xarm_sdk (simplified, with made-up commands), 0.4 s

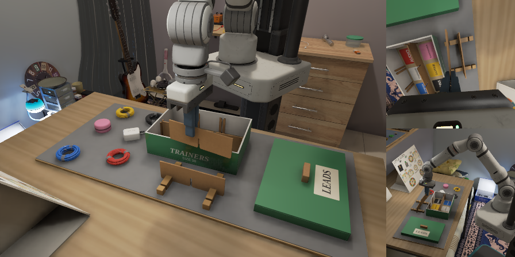R 544 295 136, 1 1 -100, 94 34 1, 2. Camera 858 672 456, -54 -64 -54, -76 65 -1
arm.set_servo_cartesian([543.6, 295.0, 135.8, 179.6, -0.2, 109.9])
arm.set_gripper_position(13)

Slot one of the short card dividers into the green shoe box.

arm.set_servo_cartesian([485.2, 274.7, 139.2, 180.2, 0.1, 71.9])
arm.set_gripper_position(0)
